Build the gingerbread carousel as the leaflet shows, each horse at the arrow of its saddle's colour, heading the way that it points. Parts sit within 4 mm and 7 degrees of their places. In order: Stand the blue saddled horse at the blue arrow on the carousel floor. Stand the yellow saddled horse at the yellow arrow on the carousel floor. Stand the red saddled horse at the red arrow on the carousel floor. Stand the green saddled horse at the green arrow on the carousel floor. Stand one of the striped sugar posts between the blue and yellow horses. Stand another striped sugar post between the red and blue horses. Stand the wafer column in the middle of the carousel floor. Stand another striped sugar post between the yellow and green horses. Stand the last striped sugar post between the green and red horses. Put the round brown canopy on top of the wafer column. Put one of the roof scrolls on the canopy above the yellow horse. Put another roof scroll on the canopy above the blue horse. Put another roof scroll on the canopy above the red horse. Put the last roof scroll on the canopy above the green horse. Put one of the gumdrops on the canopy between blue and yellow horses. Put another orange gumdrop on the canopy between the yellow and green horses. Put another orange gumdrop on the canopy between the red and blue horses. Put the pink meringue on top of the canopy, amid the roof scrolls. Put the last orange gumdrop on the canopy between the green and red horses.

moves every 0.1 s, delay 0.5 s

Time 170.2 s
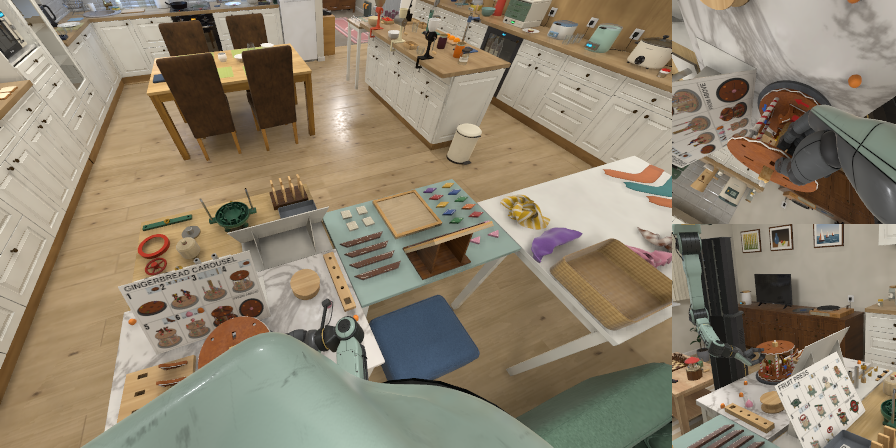C549 R449708315403480489480598495003t520552647i530574649m508575648r486552567e511660238 E554550

R500505500
R500504500
hold
hold
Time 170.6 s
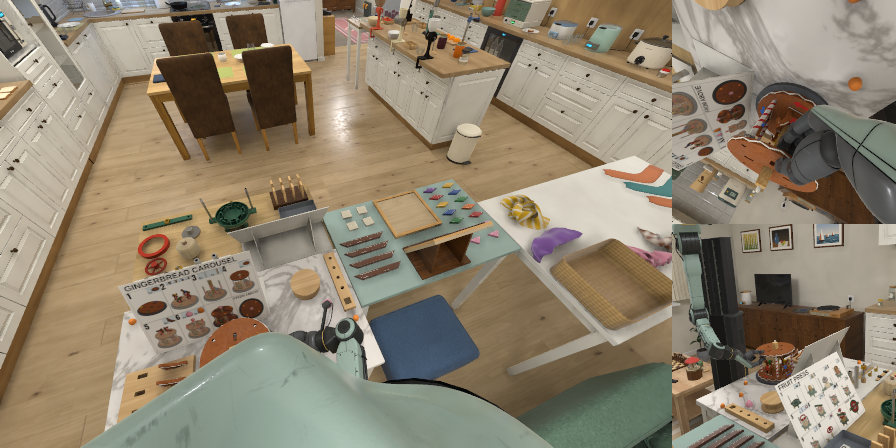C549 R449710316403480489480598496003t520552647i530574649m508575648r486552567e511660239 E554550

hold
hold
R500500500500500500500t503517493i499492498m500495499
Rt500499500i500499500m500499500
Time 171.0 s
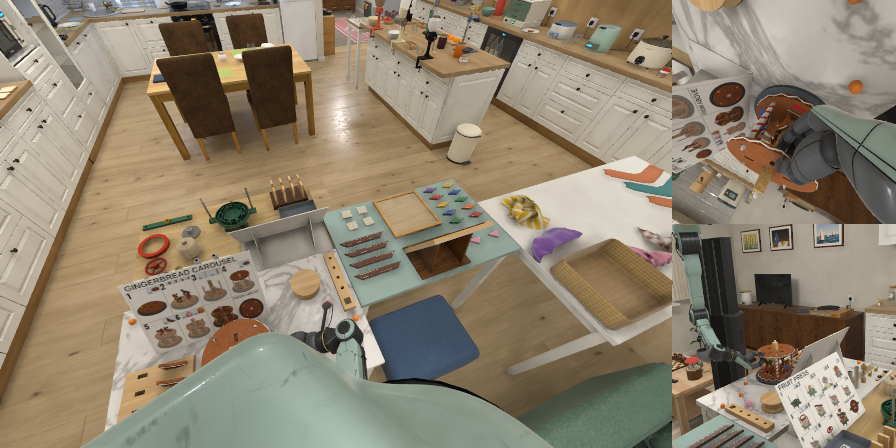C549 R449713316403480489480598496003t520552647i530574649m508575648r486552567e511660240 E554550

Ri500501500m500501500
hold
Rt500501500i500501500m500501500
Rt500500499i500501500m500501500
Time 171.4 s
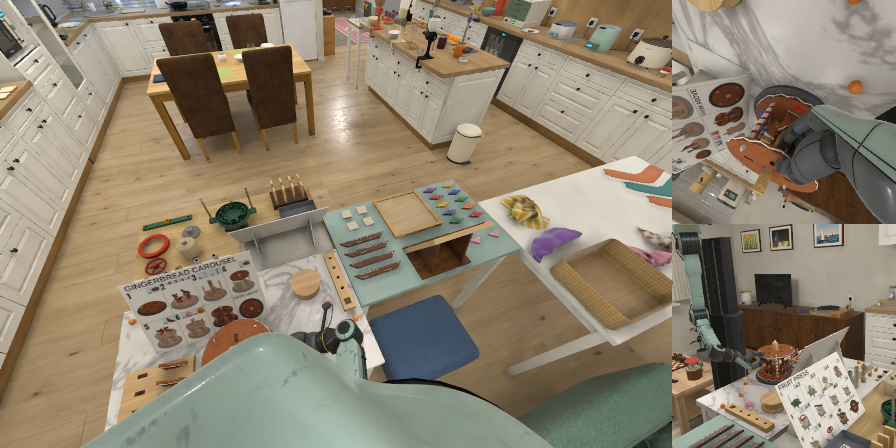C549 R449713316403480489480598496004t520551647i530574649m508575648r486552567e511660240 E554550

Rt500495500i500505500m500505500r500500501
Rt500486500i500509500m500509501r500498506
Rt500484501i500507500r500497508
Rt500489501i500503500m500503501r500497508
R504500500t500496501i500499501m500499501r500499506
